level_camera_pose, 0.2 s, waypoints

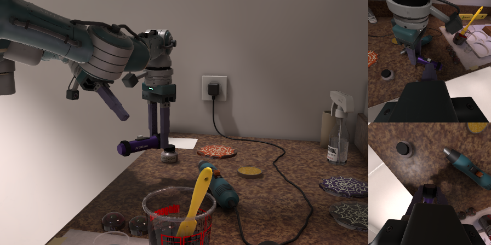R -59 263 880, 0 100 0, 64 0 -77, 32. L -143 199 879, 62 62 -49, -47 -21 -86, 0. Camera 359, 0 24 97, 100 0 0
R485566470500600500564500423032 L464550470562562451453479414000

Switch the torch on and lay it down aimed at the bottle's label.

R487565473500600500573500431000 L468550465563552443442484420000
